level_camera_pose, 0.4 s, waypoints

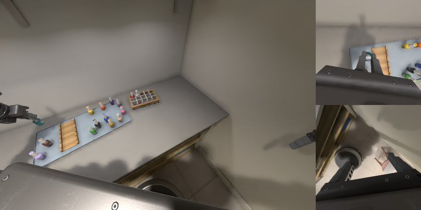R 565 390 140, 0 100 0, 98 0 -18, 110. L -669 453 327, -11 90 43, 97 0 25, 15. Base. Head 10 48. Camera 619, 0 74 67, 100 0 0
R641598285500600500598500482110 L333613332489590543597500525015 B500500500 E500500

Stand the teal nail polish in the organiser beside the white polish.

L365611351497590544600500507000
